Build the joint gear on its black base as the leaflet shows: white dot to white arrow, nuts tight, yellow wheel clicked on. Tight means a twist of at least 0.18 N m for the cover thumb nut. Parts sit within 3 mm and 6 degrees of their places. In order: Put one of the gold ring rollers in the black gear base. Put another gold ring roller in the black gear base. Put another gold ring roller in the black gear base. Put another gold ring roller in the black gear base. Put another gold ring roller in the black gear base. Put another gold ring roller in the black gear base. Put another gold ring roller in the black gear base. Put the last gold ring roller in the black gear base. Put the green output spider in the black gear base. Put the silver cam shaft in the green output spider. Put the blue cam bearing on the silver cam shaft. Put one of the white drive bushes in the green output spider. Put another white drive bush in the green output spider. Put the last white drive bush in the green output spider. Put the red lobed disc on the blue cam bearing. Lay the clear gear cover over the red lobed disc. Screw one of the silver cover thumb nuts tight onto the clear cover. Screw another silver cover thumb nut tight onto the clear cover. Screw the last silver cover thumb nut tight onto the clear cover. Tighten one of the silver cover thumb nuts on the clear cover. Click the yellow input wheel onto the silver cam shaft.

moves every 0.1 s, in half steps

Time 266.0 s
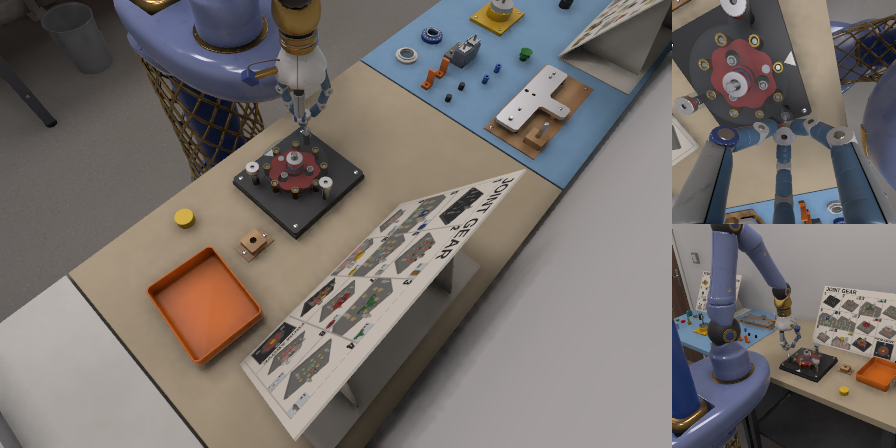C562 R491644384501600497506503600020t500483646i515508646m483509645e459516423

hold
hold
hold
R500516500502500504500
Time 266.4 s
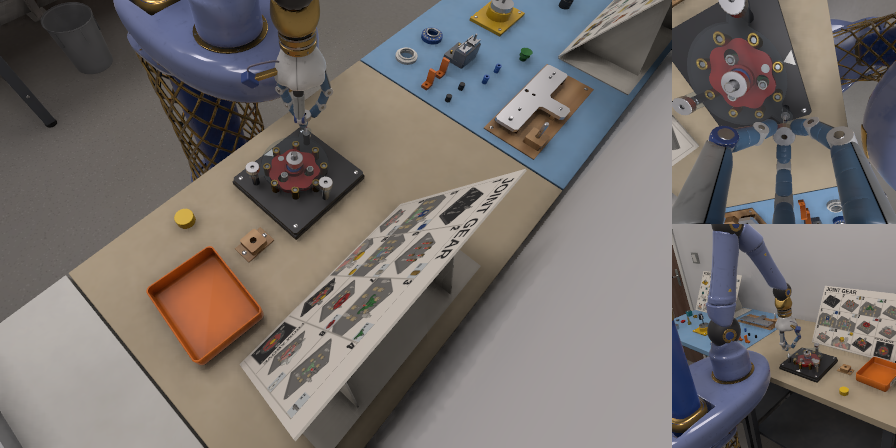C562 R491645384502600497506502600020t500483646i515508646m483509645e459516423

R502530502502500506500
R504530500502500504500
R500520500
R498516500
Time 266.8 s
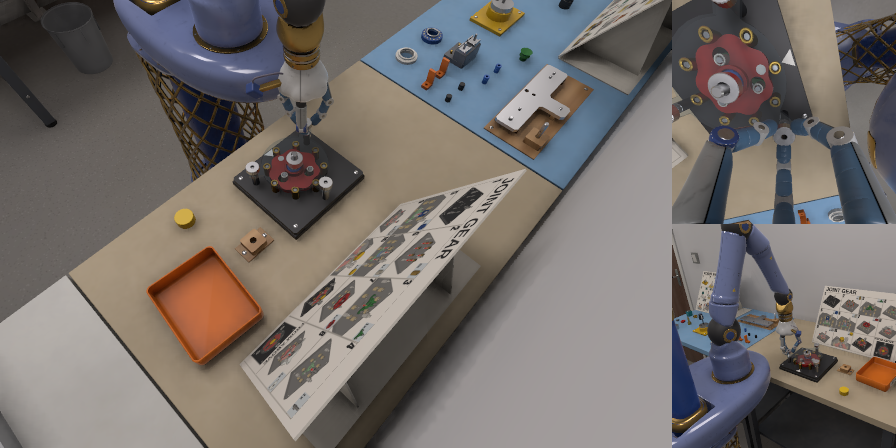C562 R491650384500600499506501600020t500483646i515508646m483509645e463518417

R500516500e516506493
hold
R500502500
hold
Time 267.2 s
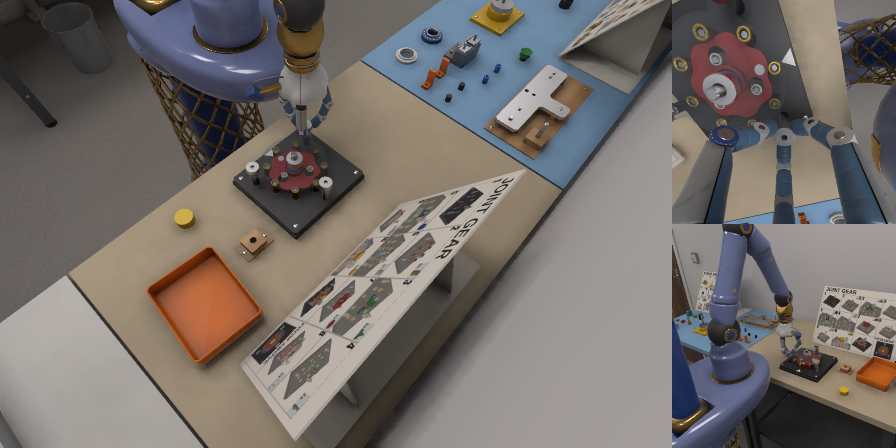C562 R491652384500600499506501600020t500483645i515509646m483509645e465519416

R500502500
R500502500500502500500
R500502500500516500500
R500502500500534500500
R500502500500566500500
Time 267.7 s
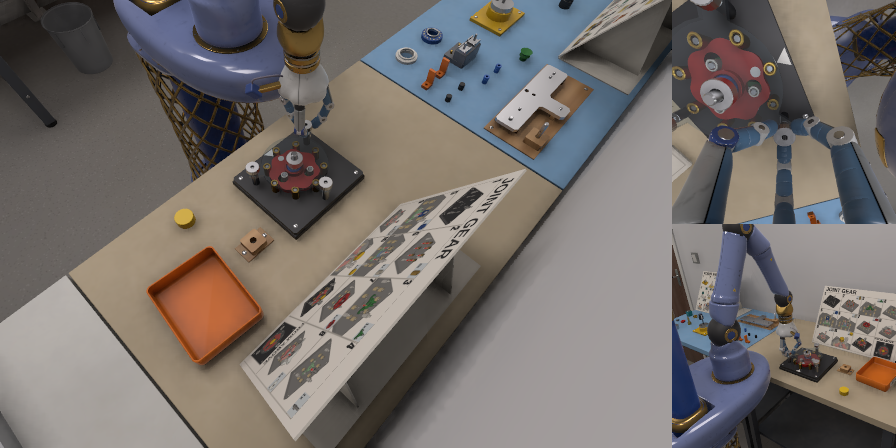C562 R491652384500600499518501598020t500483645i515508646m484510645e465519416

R500502500500592500500
R500502500498606500500
R500502500498608500500
R500502498500608500500
